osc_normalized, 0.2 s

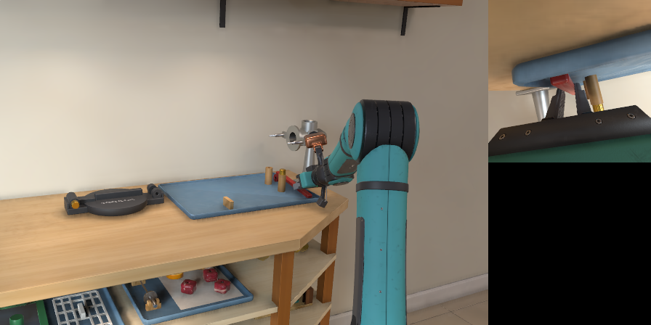R 748 -568 31, 84 -23 -49, 27 96 1, 19. Camera -286 674 530, 70 -66 -26, -68 -73 4

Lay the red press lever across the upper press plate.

[-0.018, 0.003, 0.134, 0.000, 0.000, 0.000, 1.00]
